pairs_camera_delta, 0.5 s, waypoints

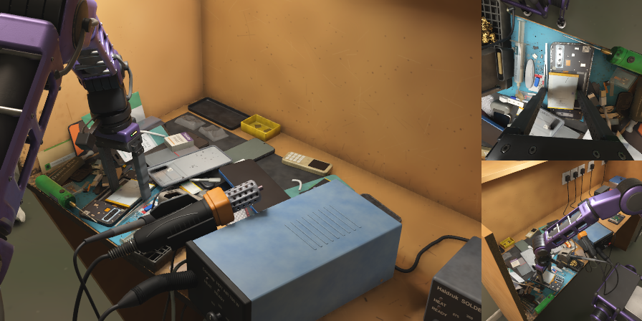R -208 52 1193, 10 83 54, -86 -19 46, 64. Camera 1493, 1 -84 -54

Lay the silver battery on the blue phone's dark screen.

position x=+0 y=-3 z=-2 grip=-18
